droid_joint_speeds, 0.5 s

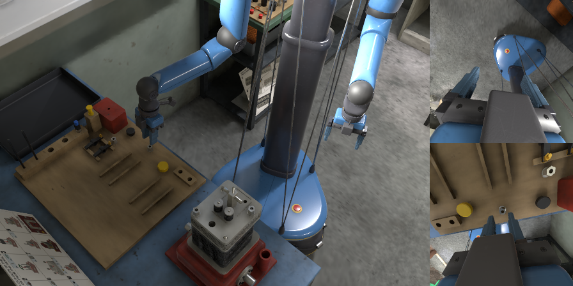R joints 36 -5 90 1 -79 -11, 357 -412 847, 9 -4 -100, -42 -91 -1, 30. L joints 1 -44 123 0 -79 -1, 160 216 892, 0 0 -100, 0 -100 0, 94. Torso joints 836. Base. Camera 1204 125 2040, -59 -21 -78, -35 94 2

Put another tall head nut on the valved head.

[0.02, 0.03, -0.13, 0.00, 0.09, -0.02, 0.68, -0.02, 0.00, 0.00, 0.00, 0.00, 0.02, 0.00, 0.000, 0.000, 0.000, 0.000]
